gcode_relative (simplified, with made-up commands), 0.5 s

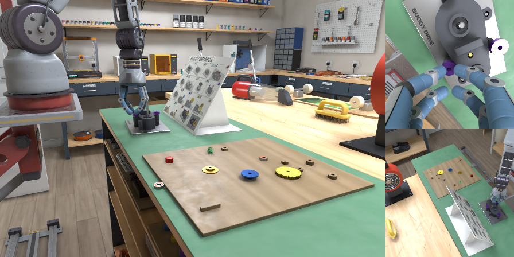R 504 112 77, -2 -9 -100, 89 -46 2, 10, tips 18 -12 147, 18 14 148, -18 11 146, -18 -10 147. Base. Camera 287 -894 289, 40 88 -27, 91 -41 0

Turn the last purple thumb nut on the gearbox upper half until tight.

G91 G1 X-7.3 Y13.8 Z0.0 A-0.2 B-0.2 C-58.5 S0.0
M100 (thumb) 0.6 1.5 -1.3
M100 (index) 0.0 -5.8 -1.8
M100 (middle) 0.0 -6.5 -1.6
M100 (ring) 0.0 6.8 -1.6
